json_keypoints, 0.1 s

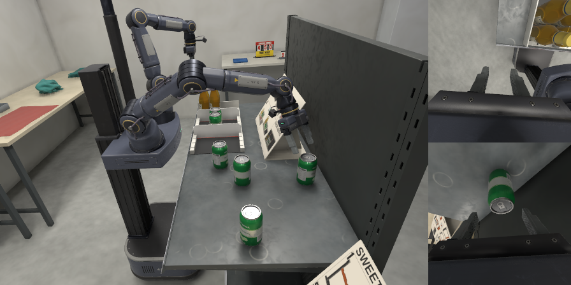R 701 -347 155, 33 -36 -87, 73 68 0, 84. L 228 471 276, 0 0 -100, 1 -100 0, 40. Base. Camera 442 -1154 652, -6 86 -50, 100 3 -7
{"right": {"points": [660.8, -303.8, 260.1, 662.5, -382.2, 155.4, 738.9, -311.6, 155.4]}, "left": {"points": [228.5, 471.7, 395.6, 228.7, 441.2, 275.6, 228.2, 501.6, 275.5]}, "base": [0.0, 0.0, 0.000]}

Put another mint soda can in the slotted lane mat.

{"right": {"points": [674.9, -316.5, 258.6, 679.1, -395.5, 154.4, 753.6, -322.9, 154.3]}, "left": {"points": [228.4, 471.8, 395.5, 228.6, 441.3, 275.6, 228.2, 501.7, 275.5]}, "base": [0.0, -0.1, 0.000]}
